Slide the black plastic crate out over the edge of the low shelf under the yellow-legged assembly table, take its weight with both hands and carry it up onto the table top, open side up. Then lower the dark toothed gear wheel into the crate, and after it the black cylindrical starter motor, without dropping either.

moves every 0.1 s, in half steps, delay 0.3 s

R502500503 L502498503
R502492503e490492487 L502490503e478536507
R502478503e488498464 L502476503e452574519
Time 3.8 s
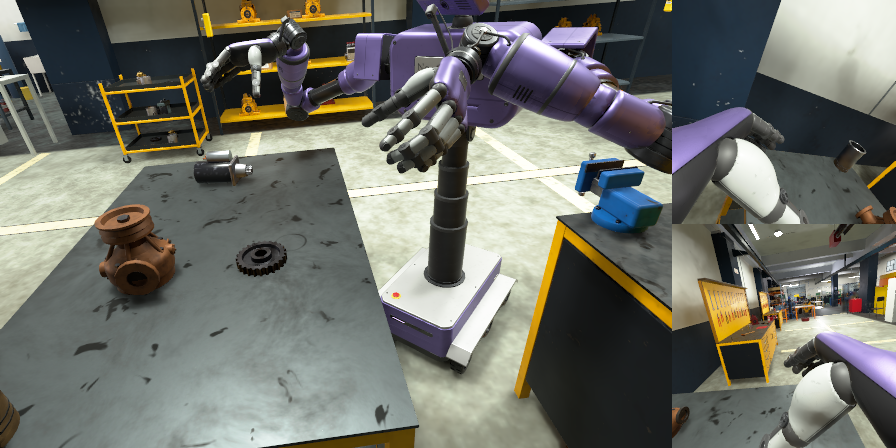C530 R396566627470567432405476519168t526481716i537682718m507683719r478684713l451681680e445616754 L518566456414550488486500599168t526518716i537318718m507317719r478316713l451319680e677579460

R502460503e487492450 L500462503e433590531
R502448503e484478447 L498450501e422584543
R502442503e483472445 L500444503e418574551
R502448503e488476449 L500450503e425562553
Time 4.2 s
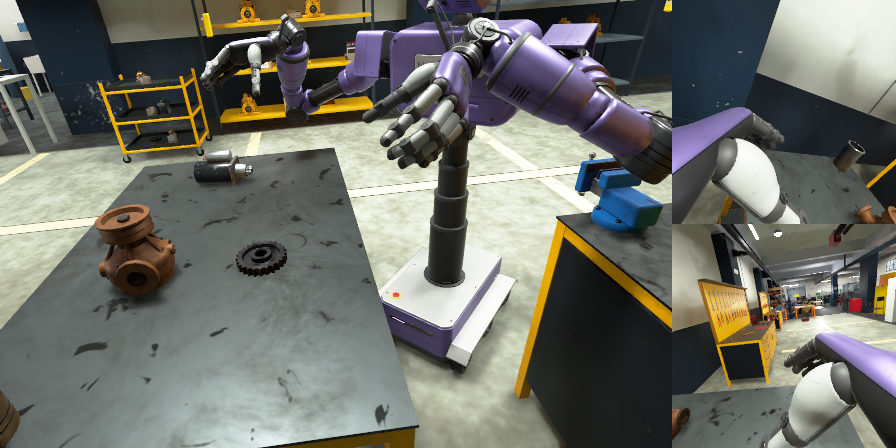C530 R396560628470567432405476518168t526481716i537682718m507683719r478684713l451681680e444617748 L518559456415551489487499599168t526518716i537318718m507317719r478316713l451319680e670590463

R501458502e495482451 L498460501e430554556
R501466502e501492449 L498468501e429558565
R501476502e507506447 L500478503e429564575
R501490502e506514455 Le438562568
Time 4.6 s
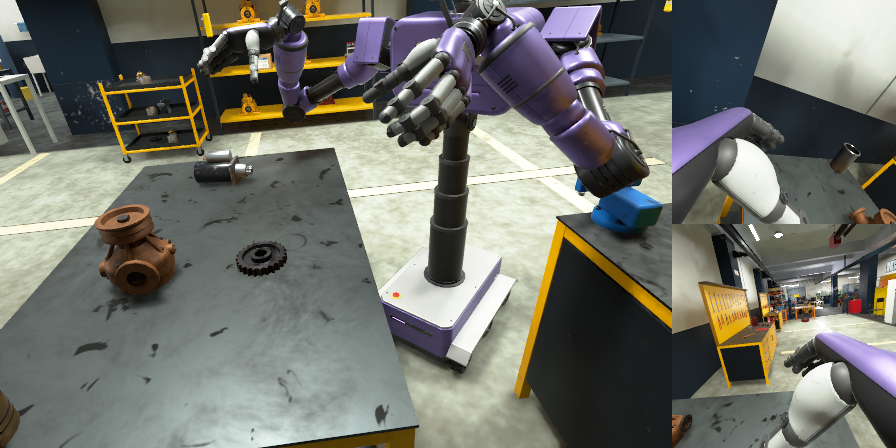C530 R396550628470567432405476518168t526481716i537682718m507683719r478684713l451681680e442612737 L518549456415552490488499599168t526519716i537318718m507317719r478316713l451319680e654600473

Re501512472
hold
hold
L502496503
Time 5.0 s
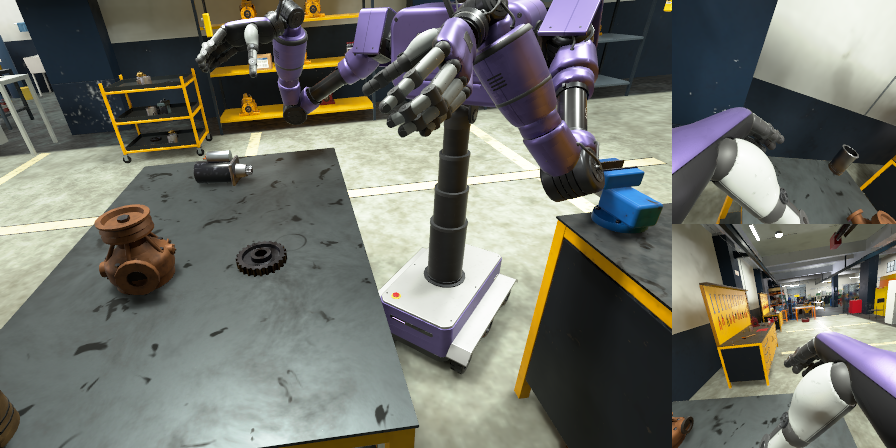C530 R396549628470567432405476518168t526481716i537682718m507683719r478684713l451681680e443614729 L518548456415551489487499599168t526519716i537318718m507317719r478316713l451319680e643609484

R504502495502498503500t500506501i500494501m500493500r500493500l500495503e500492513 L497498512497500500500t500494501i500506501m500507500r500507500l500505503
R503520468509494508500t500511501i500488501m500488500r500488500l500491505e500478546 L483504531490500497500t500489501i500512501m500512500r500512500l500509505
R503538442514488515500t500512501i500486501m500488500r500488500e503478543 L471506550482502493500t500488501i500514501m500512500r500512500
R507552427516484518500t500513500i500489500m500488500r500488500l501492504e504492522 L461510568477502493500t500487500i500511500m500512500r500512500l501508504
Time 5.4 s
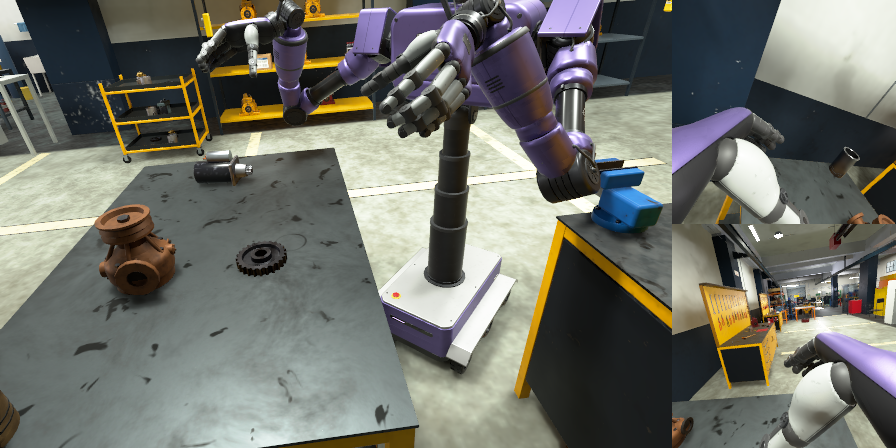C530 R396549626470568433405474517167t526485717i537678719m507679719r478680713l451678682e443614731 L517548457415551488486501599166t526515717i537322719m507321719r478320713l451322682e643610484

R511556419517480519500t500512500i500489500m500488500r500488500l501491504 L454512575473504491500t500488500i500511500m500512500r500512500l501509504
R517560414517476519500t500512500i500490500m500488500r500488500l501491504 L454516581473506491500t500488500i500511500m500512500r500512500l501509504
R521560416517474519500t500513500i500489500m500488500r500488500l500490504 L454516581474508489500t500487500i500511500m500512500r500512500l500510504
R528562418516472518500t500512500i500489500m500488500r500488500l500490503 L457520581475510487500t500488500i500511500m500512500r500512500l500510503e479494506
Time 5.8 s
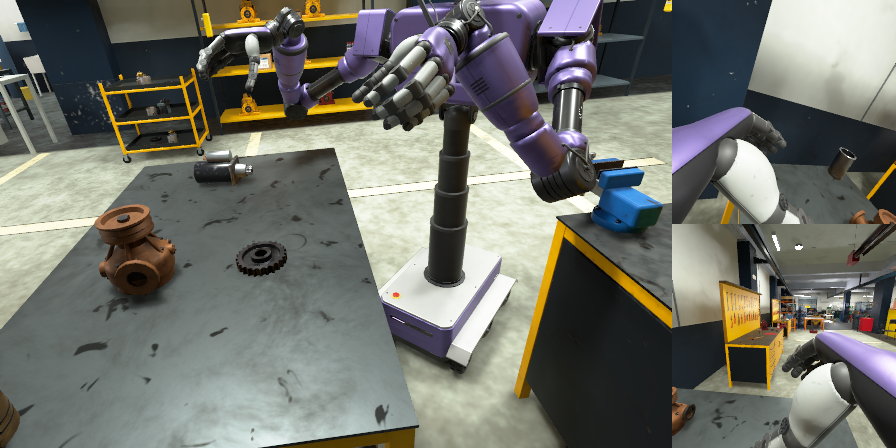C530 R397561609468574441408461500133t527502718i537661720m507663719r478663713l452666687e443609738 L508551470418553478488521597133t527498718i537339720m507338719r478337713l452334687e638609485

R533562419514470515500t500511500i500489500m500488500r500488500l500489502 L458522580475510487500t500489500i500511500m500512500r500512500l500511502e484490502
R542562423513468513500t500510500i500489500m500488500r500488500l500488501 L460524579473512485500t500490500i500511500m500512500r500512500l500512501e484494505
R546560429511466511500t500510500i500489500m500488500r500488500l500489500 L461528578475514484500t500490500i500511500m500512500r500512500l500511500e486496505
R554562433509466508500t500510500i500489500m500488500r500488500l500489500 L463530576475514484500t500490500i500511500m500512500r500512500l500511500e490494503
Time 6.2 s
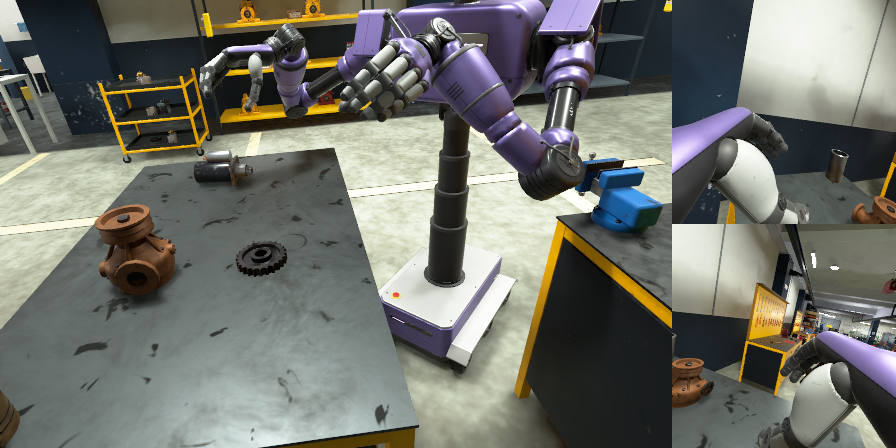C530 R403576591470580448416452475104t527517718i537647720m507647719r478647713l452652691e442609737 L499556487422555469494542590104t527483718i537353720m507353719r478352713l452348691e631607487

R561560438506464505500t500509500i500488500m500488500r500488500l500490500 L467530576475514484500t500491500i500512500m500512500r500512500l500510500e491492502
R570558446505462504500t500509500i500489500m500490500r500495500l500490500 L472536572475514481500t500491500i500511500m500510500r500505500l500511500e493494500
R576556457503464500500t500509500i500494500m500495500r500495500l500497500 L476536567477516480500t500491500i500506500m500505500r500505500l500504500e498494497
R582554465499464498500t500501500m500499500r500497500l500496500 L479538564480516480500t500499500m500501500r500504500l500504500e501494494
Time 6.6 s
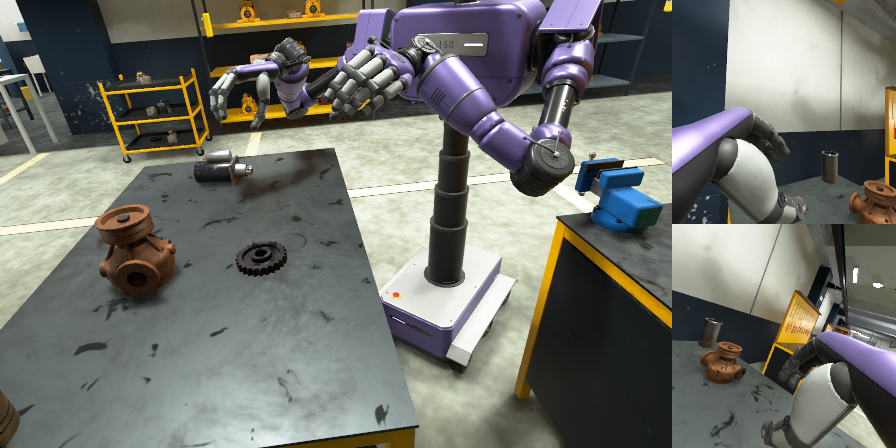C530 R413588578476584451426451453080t527528718i537634720m507633719r478634713l452639691e443609736 L493562500427557463504559581080t527472718i537366720m507367719r478366713l452361691e625603489

R588552473495464496500t501510498i500493498m500496499 L484538558481516482500t500490498i500507498m500504499
R591546483492466493500t500502500i500499500m500499500 L489538554481516482500t500498500i500501500m500501500
R594544491491466492500t500509499i500495499m500497499r500499500 L493538550483516481500t500491499i500505499m500502499
R596542497490468490500t499498501i500503501m500501501 L496540544485516481500t500502501i500497501m500499501e516494488
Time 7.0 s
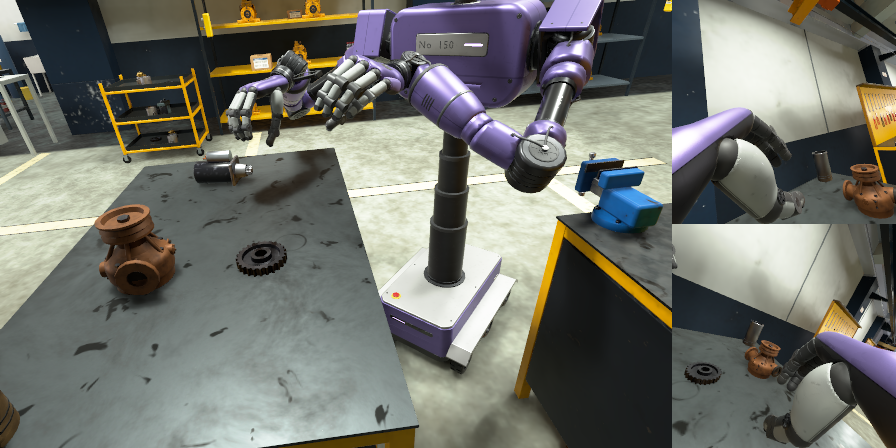C530 R433602569491585449444453432062t527538717i537624719m507627719r478629713l452632691e445611740 L488571515432560457522572566061t527462717i536376719m507373719r478372713l452368691e622601489

R597542501487470490500 L499542538485516481500e521492484
R598542506487472490500 L502544536487516483500e524496482
R597544508488474491500 L507544535488516481500e527498482
R596546510487474493500 L510546530487516480500e530496480
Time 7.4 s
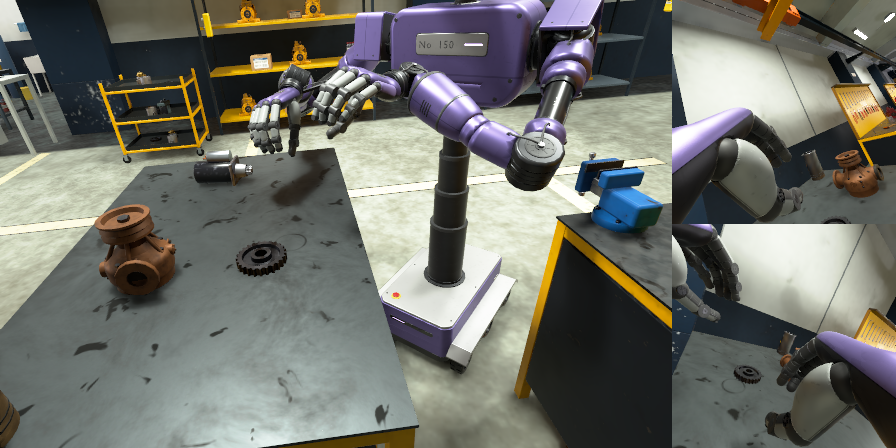C530 R452610567506583444457452424062t526539717i537626719m507627719r478628713l452632691e451612750 L487579523436562455536576554061t527461717i537374719m507373719r478372713l452368691e622599488

R597546511487476493500 L515548526487518480500e537494476
R597550514488478494500 L519556525490518480500e544494471
R598550516489478496500 L524558522491520479500
R597554518490480497500 L531562517490520477500
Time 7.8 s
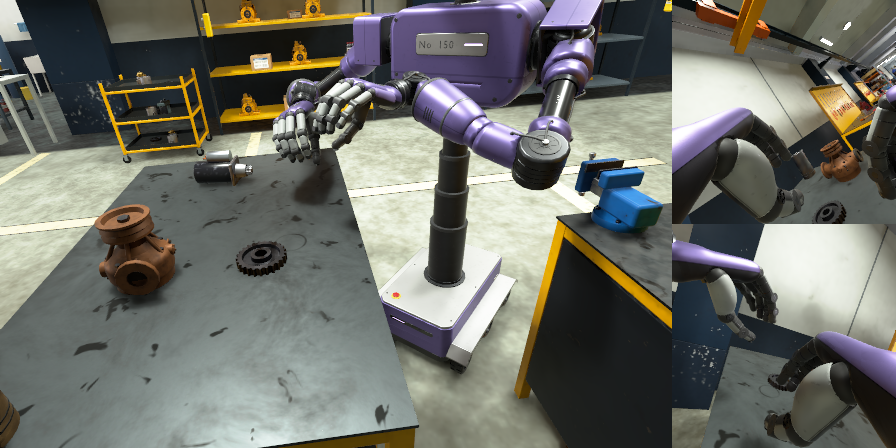C530 R476621569522576439472445422063t526537718i537627720m507627720r478628713l452632691e457613759 L489592530440566455554575538063t527463718i537374720m507373720r478372713l452368691e625597485

R594556521492482499500 L535564513491522479500e567494466
R594558524493484500500 L542570508493522478500e577486459
R592558528494486502500 L548574501495524476500e590482456
R592560531496488505500 L556580495496526478500e604480455
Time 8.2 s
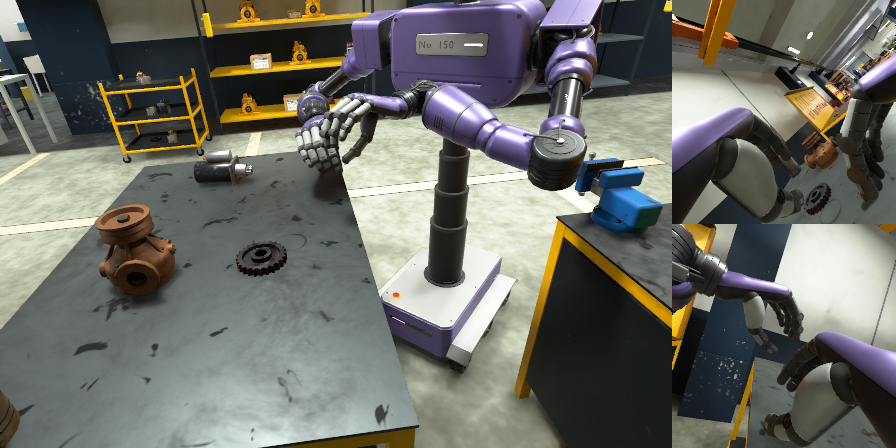C530 R494631572529571436482439423063t526537718i537627720m507627720r478628713l452632691e464615765 L495604533444570456568569525063t527463718i537374720m507373720r478372713l452368691e634596480

R588560533499490506500 L563582490499528478500e616474457
R581560533502492509500 L567582486499528478500e621472460
R572558535502494509500 L569580482501526479500e624468465
R564556537505496509500 L570582476504526482500e625464472
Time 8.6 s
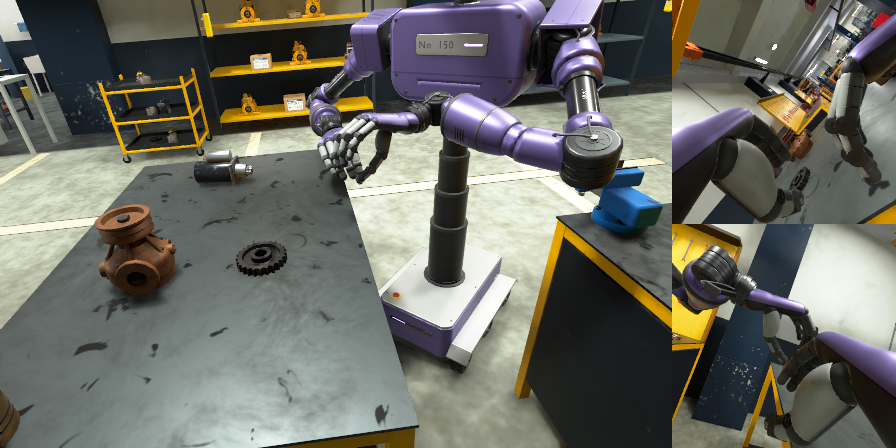C530 R515645579529569434491434426063t526537718i537627720m507627720r478628713l452632691e474620771 L508624533449577463582557504063t527463718i536374720m507373720r478372713l452368691e653592472

R558556536507498510500 L569580475505524484500e619464477
R557560535507500510500 L567584476507524482500e606464484
R551564534507500510500 L563586477508524484500e593464489
R544570531507502510500 L557588476509522485500e575464493
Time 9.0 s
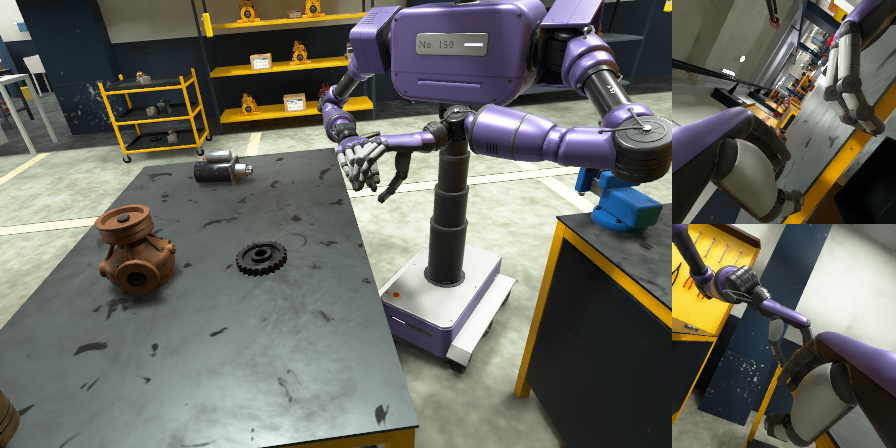C530 R526656585524572435496434425063t526537718i537627720m507627720r478628713l452632691e489625778 L520640529452582470588547489063t527463718i536374720m507373720r478372713l452368691e677586466

R538576529510502510500 L551594478511522484500
R531582524512504509500 L543596480512520486500
R521586521513506507500 L534598482513518487500
R512594519515510506500 L526602485515516486500
